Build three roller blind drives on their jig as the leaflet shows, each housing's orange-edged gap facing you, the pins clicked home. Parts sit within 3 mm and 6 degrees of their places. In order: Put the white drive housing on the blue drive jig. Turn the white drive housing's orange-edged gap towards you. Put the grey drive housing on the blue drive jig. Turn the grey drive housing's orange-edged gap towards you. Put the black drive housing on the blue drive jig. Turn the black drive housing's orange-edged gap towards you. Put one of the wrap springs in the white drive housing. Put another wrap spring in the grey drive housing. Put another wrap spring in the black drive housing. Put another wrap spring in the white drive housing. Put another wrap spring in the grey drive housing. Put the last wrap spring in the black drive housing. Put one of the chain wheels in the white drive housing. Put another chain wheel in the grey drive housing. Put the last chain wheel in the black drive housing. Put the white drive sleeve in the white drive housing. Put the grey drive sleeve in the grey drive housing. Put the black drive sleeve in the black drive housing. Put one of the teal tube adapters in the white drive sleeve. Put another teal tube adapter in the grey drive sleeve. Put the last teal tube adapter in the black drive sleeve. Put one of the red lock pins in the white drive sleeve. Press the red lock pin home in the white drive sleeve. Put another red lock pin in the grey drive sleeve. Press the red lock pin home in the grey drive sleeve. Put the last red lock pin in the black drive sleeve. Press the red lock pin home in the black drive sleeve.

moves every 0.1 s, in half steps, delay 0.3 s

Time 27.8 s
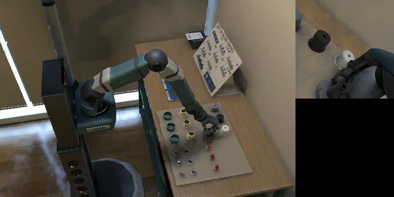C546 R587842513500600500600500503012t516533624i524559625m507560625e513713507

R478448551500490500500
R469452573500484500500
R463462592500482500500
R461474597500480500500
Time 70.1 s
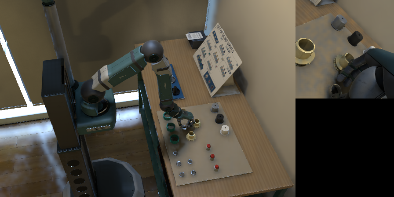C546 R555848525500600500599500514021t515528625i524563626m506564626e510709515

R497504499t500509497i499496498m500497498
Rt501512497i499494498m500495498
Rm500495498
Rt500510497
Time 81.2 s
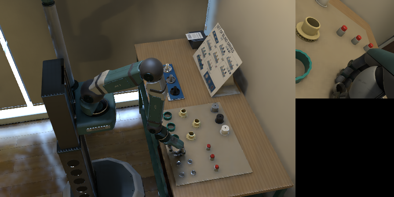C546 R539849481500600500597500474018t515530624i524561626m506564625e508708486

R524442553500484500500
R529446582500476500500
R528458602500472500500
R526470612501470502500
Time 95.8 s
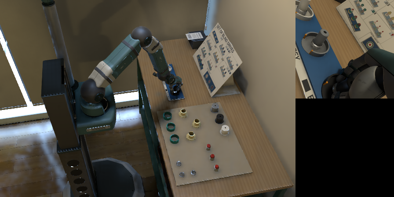C546 R545847597500600500577500564018t515530624i524563626m506564625e497715552

R500490500t500498500i500502500m500502500
R499482498t500496500i500505500m500505500
R500458500t500492500i500511500m500510500
R501436497m500507500
R499424480500504500500i500505500
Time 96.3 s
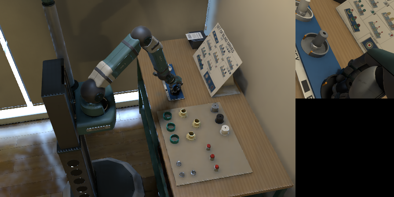C546 R545845597500600500577500564023t515527624i524565626m506566625e496713551

R499428458500508500500
R499440431498512501500
R500454409498516501500
R499468394500518500500
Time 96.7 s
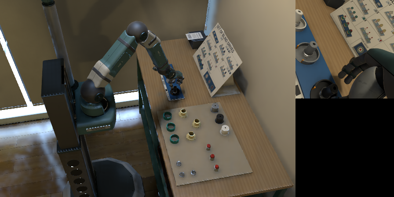C546 R545831593500600501579499562038t515521624i524573626m506573625e491702545

R499478389500520500500
R500484386498522501500
R501488384498524501500
R502492383498524501500
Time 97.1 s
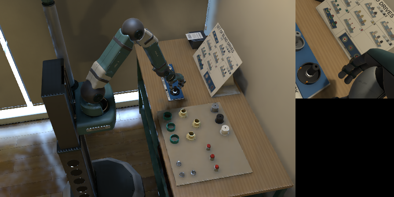C546 R545824573501600501586499552038t515520624i524573626m506573625e488692534

R505494384498526501500
R517498385498528501500
R526498385498528501500
R529500383498528501500
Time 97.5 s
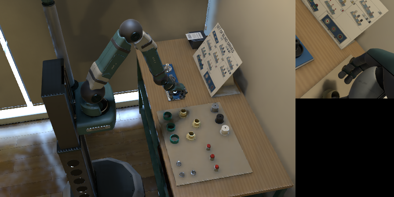C546 R545821550500600501593500536038t515520624i524573626m506573625e487688523

R527502382499528498500
R522504382499528498500
R517504380498530501500
R510506379498530501500
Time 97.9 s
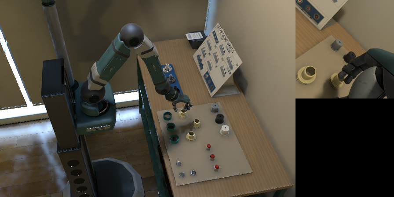C546 R550821527500600501599500516038t515520624i524573626m506573625e489687513

R502508378499530498500
R494514380499528498500
R490518380498528501500
R483522384498528501500
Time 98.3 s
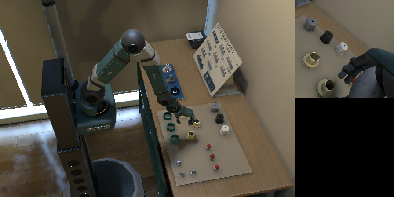C546 R551822504500600501600500495038t515520624i524573626m506573625e490688503

R479530385498528501500
R474544393500528500500
R472554402499524498500
R474562426497518499500
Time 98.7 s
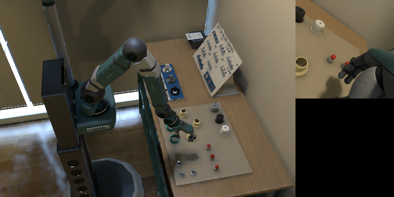C546 R548827482500600501597500475038t515520624i524573626m506573625e492691491

R481562452498512501500
R489552472
R494534487
R496518496
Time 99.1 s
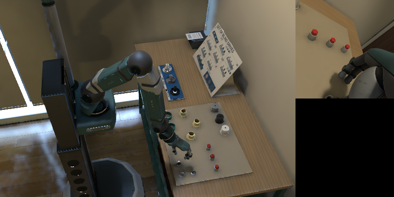C546 R544839467500600501593500462038t515520624i524573626m506573625e499700481

hold
hold
R501500497
R499502498t500505501i500494500m500495500
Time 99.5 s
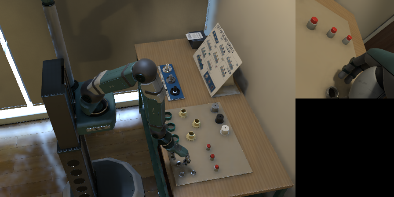C546 R543843465500600500592500462038t515520624i524573626m506573625e502704479

R500516500
R498530501t500505500i500494500m500495500
R498532501t500506500i500494500m500495500
R498524501t500506500i500494500m500495500
Rt500505500i500494500m500495500
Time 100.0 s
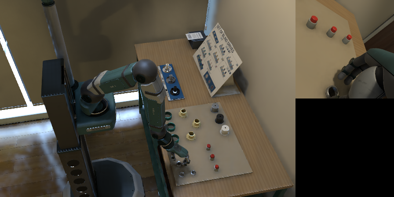C546 R543846465500600500592500462030t515524625i524568626m506569625e503706478

Rt500500499i500498500m500495500
Rt500503499i499497499m500499499
Rt500508498i499496499m500499499
Rt501513497i499495498m500498498
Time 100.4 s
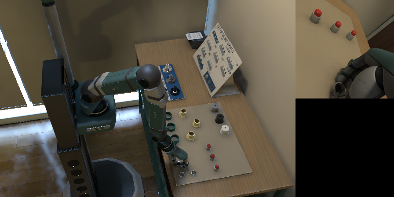C546 R543849465500600500592500462020t515528625i525563626m506564626e505709477

Ri499494498m500496498
hold
hold
R500492500m500496499
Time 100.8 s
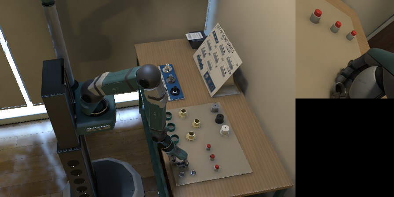C546 R543850465500600500592500462018t515530624i524563626m506564625e505709477

R501480502
R504462509500498500500
R509448522500494500500
R519442551500486500500
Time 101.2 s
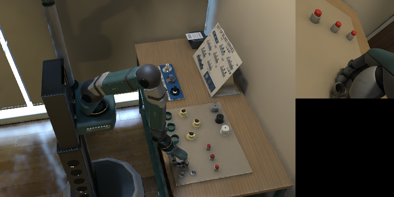C546 R543848465500600500592500462018t515530624i524563626m506563625e504708477

R528444580500478500500
R529458599500474500500
R527470609500472500500t503511497i499493498m500495498
R523480614500472500500
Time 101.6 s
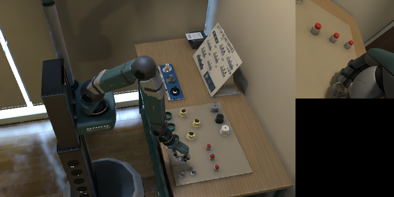C546 R545838472500600500595500468018t515530624i524563626m506563625e499698486

R517486616502470499500
R509490618502472499500
R502494622501470502500
R496496623501470502500
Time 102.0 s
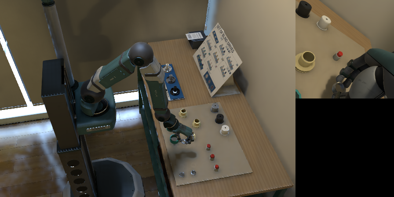C546 R550832494500600499599500488018t515530624i525562626m506563625e498694498

R491496622502470499500
R486498621502472499500
R479500620502472499500
R472500619500470500500
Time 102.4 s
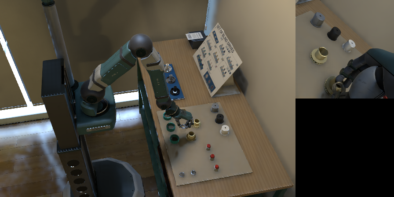C546 R551831518500600499600500509018t516530624i525562626m506563625e497693511

R464500616500470500500
R460500613503472501500
R460500613503472501500
R471502617503472501500
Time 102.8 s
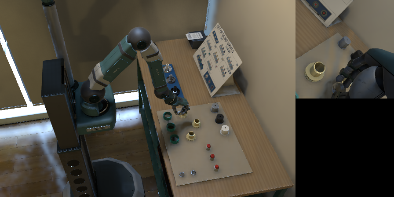C546 R546830541500600499595500530018t516530624i525562626m506563625e494693523

R481502619500474500500
R489500622500474500500
R492500620500476500500
R493500622503478501500
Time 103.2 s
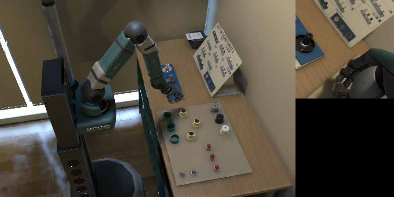C546 R540830563500600500587500549018t516530624i525562626m506563625e491695534

R492502620503480501500
R492500620502480499500
R491500618502482499500
R493502617502482499500
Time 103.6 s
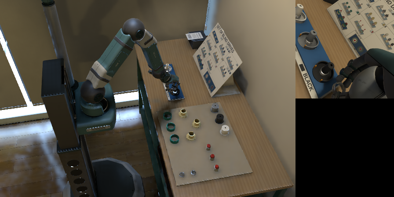C546 R538830587500600499578501562018t516530624i525562626m506563625e488699544

R493502617500484500500
R493502617500484500500
R492504615502486499500
R494506614502488499500
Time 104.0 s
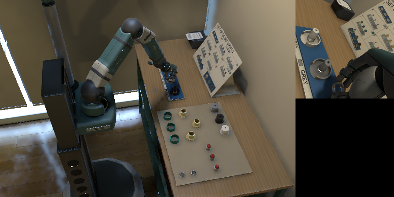C546 R537831611500600499569500573018t516530624i525562626m506563625e486705554

R494508610502488499500
R495510598502490499500
R495512580502492499500
R498512555502494499500
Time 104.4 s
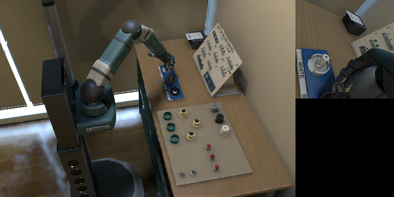C546 R537832635500600499561501579018t516530624i525562626m506563625e485716564

R497512530
R498508514
hold
hold
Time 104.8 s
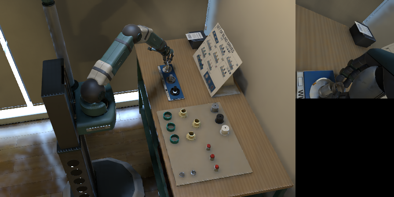C546 R536834650500600499557500582018t516530624i525562626m506563625e485724569

hold
R499506498
R499512498
R499516498
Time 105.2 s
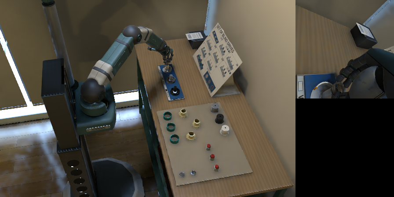C546 R536835651500600500557500582018t516530624i525562626m506563625e484725570

R500516500
R500520500
R499524498
R499528498
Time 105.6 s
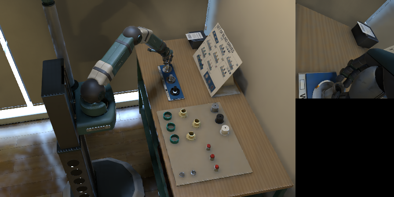C546 R535838651500600500557500582018t516530624i525562626m506563625e485727570

R500526500
R500520500
R500512500
R500504500
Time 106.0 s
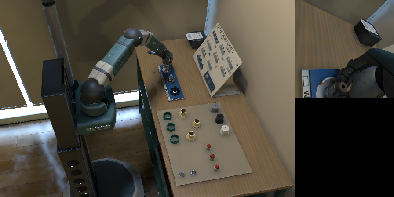C546 R535843651500600500557500582018t516530624i525562626m506563625e486731571

hold
hold
Rt500505499i499496499m500498499
R500496500t501500500i500499500m500499500
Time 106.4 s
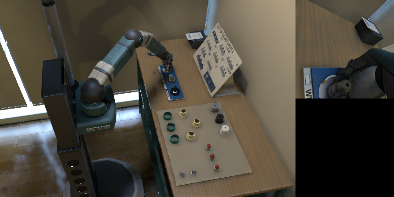C546 R536845651500600500557500582018t516530624i525562626m506563625e486732572

R500490500t500498500i500502500m500502500
R500484500t500496500i500504500m500504500
R500468500t500492500i500512500m500510500
R500452496i499510500
R503436479500502500500i499506500
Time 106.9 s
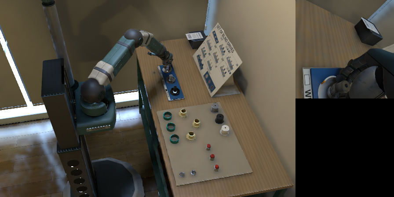C546 R535843651500600500557500582023t515527624i525564626m506565625e486731571

R506432457498504501500t500499500
R509438428498508501500
R512452403500512500500
R513466391500514500500i500499500
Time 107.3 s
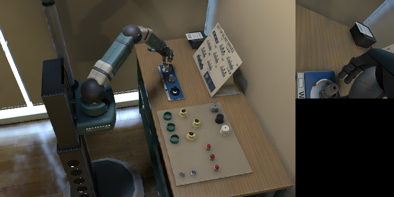C546 R536831647500600500558500582038t515520625i524574626m506574625e484720567

R515478386498516501500
R516486383498516501500
R516490383498516501500
R517492380498518501500
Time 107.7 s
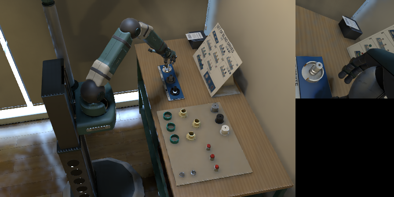C546 R538823626500600501565499576038t515521625i524573626m506574625e484705556

R517494380498520501500
R517498380498520501500
R518500379498520501500
R518500379498522501500
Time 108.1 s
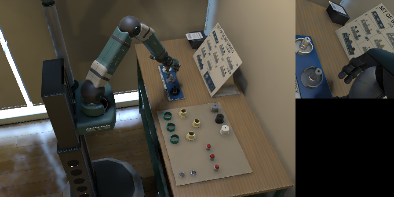C546 R541821602500600501574500567038t515521625i524573626m506574625e485697545

R518500379500524500500
R517500380500524500500
R516500378498524501500
R518502378498526501500
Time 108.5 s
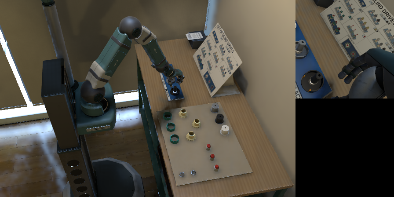C546 R544821578500600501584500554038t515521625i524573626m506574625e486692535

R518500378498526501500
R518500378498528501500
R518500378499528498500
R518500378499528498500
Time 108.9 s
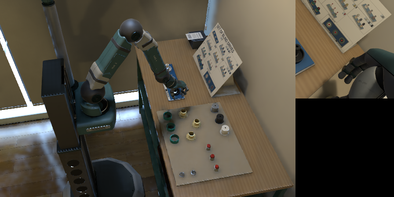C546 R547821554500600500593500538038t515521625i524573626m506574625e487689524

R517502376498530501500
R517502376498530501500
R516500374498530501500
R516500374498530501500
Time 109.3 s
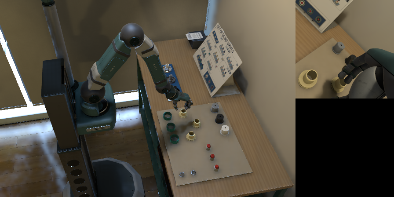C546 R550821530500600501598500518038t515521625i524573626m506574625e489687514

R517502376499530498500
R515506377499530498500
R514508375498528501500
R514512375498528501500
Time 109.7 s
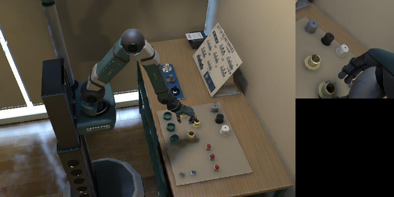C546 R553821505500600501600500497038t515521625i524573626m506574625e490687503

R514516375498526501500
R513522378497526499500
R514530379499524498500
R513542386500524500500
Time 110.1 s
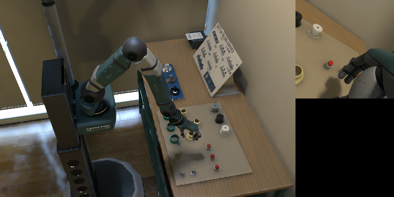C546 R556824481500600501597501477038t515521625i524573626m506574625e492690492

R512554394500520500500
R508562418497514499500
R504564445497508499500
R501552470
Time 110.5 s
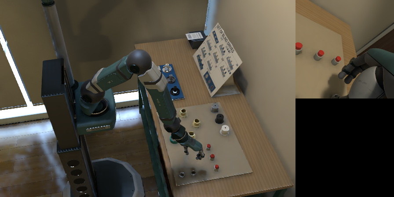C546 R559832459500600501592501461038t515521625i524573626m506574625e498699480

R500536487500502500500
R500518496
hold
hold
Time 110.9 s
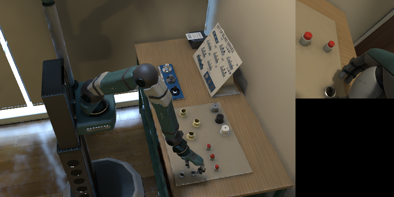C546 R560843452499600500590501457038t515521625i524573626m506574625e503708474

hold
R504518503t500505500i500493500m500495500
R504534504
R503534505t500505500i500493499
R501522502t500505500i500493499m500495500
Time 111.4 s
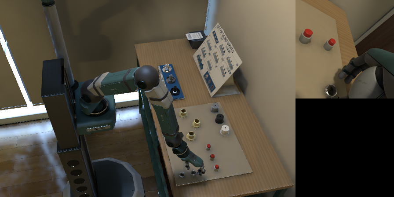C546 R560843451500600500590500457037t515521625i524573626m506574625e504709474

Rt500504500i500494500
R500504500t500505500m500495500
Rt499500500i500501500m500495500
Rm500495500
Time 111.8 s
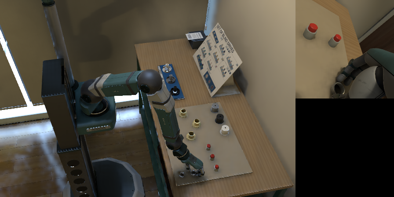C546 R560849452500600500590500457023t516527625i524563625m506567625e506713473

Rt500503499i500497499m501500500
Rt501508498i499494499m500499499
Rt501509498
R500498500t501509498m499497499
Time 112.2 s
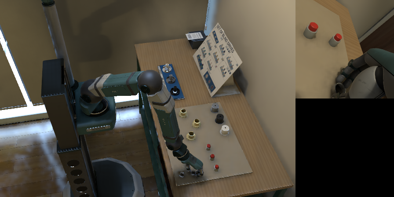C546 R560850452500600500590500457021t515527625i524563625m506563626e506714473

R500492500t501509498i499495499m500497499
R499480503
R499462512500498500500
R497448526500494500500
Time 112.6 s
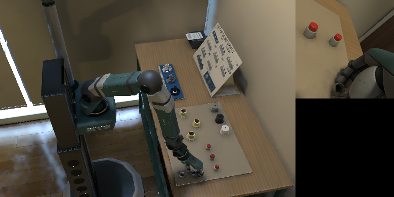C546 R560849452500600500590500457019t515529624i524562626m506563625e506713473

R495444554500488500500
R491446580500484500500
R491458598500480500500t501509498
R490468605500478500500t501510498i499494498m500496499
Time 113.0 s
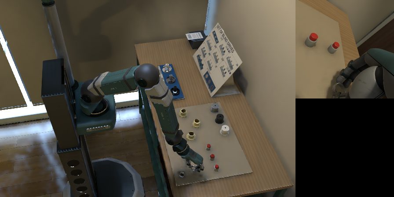C546 R559840458500600500592500461019t515529624i524562626m506563625e502705478

R488480611500476500500t501511497i499493498m500496498
R490484614500476500500t502511497
R490488616501474502500
R489492617501474502500
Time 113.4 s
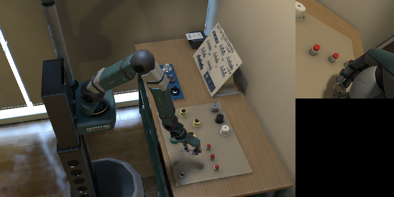C546 R557832478500600499597499476018t515529624i524561626m507563625e499697489

R489496617502474499500
R487498618502472499500
R489498617500472500500
R489500617501472502500
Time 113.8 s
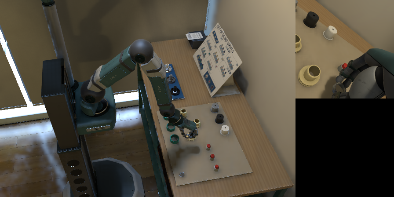C546 R554830501500600500600500495018t515529624i524561626m507563625e498694501

R488500620503472501500
R487500618502472499500
R487500618502472499500
R487500618501472502500
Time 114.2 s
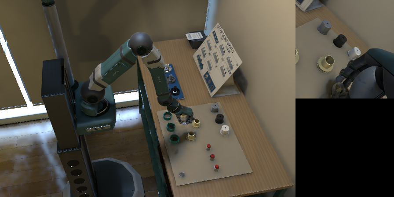C546 R552830524500600499599500515018t515529624i524561626m507563625e497694513

R488500620501474502500
R485500619502474499500
R487500618502474499500
R486500616500476500500
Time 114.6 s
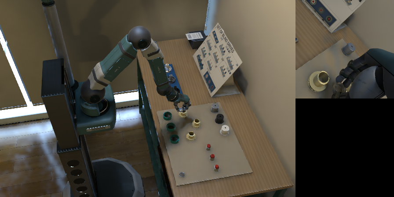C546 R549830547500600499594501534018t515529624i524561626m507563625e495695524

R486500616501476502500
R484502617502478499500
R486502616502478499500
R485502614502478499500
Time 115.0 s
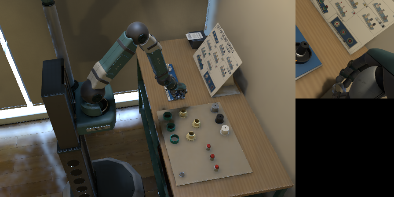C546 R547830571500600499586501551018t515529624i524561626m507563625e493697535

R485502614500480500500
R485504614500482500500
R485504614502482499500
R483508611502484499500
